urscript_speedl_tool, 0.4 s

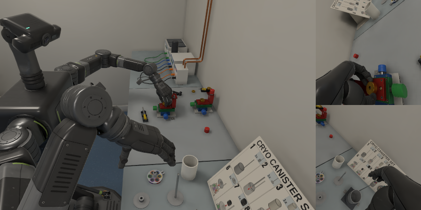R -25 388 319, 0 100 0, 96 0 27, 96, tips 15 -12 123, 21 106 124, 4 106 125, -13 107 122, -28 104 102. L 52 663 982, 19 97 15, -61 -1 80, 25, tips 15 -28 124, 24 -68 125, 6 -68 125, -10 -40 66, -21 -39 59. Base. Camera 746, 1 57 82, 100 -2 0

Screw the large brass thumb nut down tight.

speedl(in_tool([-0.001, -0.001, 0.000, 0.00, 0.00, 0.00]), a=5) # right
rq_move(0) # right
set_thumb([0.000, 0.000, 0.000]) # right
set_index([0.000, 0.000, 0.000]) # right
set_middle([0.000, 0.000, 0.000]) # right
set_ring([0.000, 0.000, 0.000]) # right
set_little([0.000, 0.000, 0.000]) # right
speedl(in_tool([-0.001, 0.000, 0.004, 0.15, 0.00, 0.59]), a=5) # left
rq_move(238) # left
set_thumb([0.004, -0.035, -0.012]) # left
set_index([-0.003, 0.020, -0.005]) # left
set_middle([0.000, 0.020, -0.006]) # left
set_ring([0.000, -0.001, -0.013]) # left
set_little([0.001, 0.000, -0.008]) # left
set_base([0.000, 0.000, 0.000])
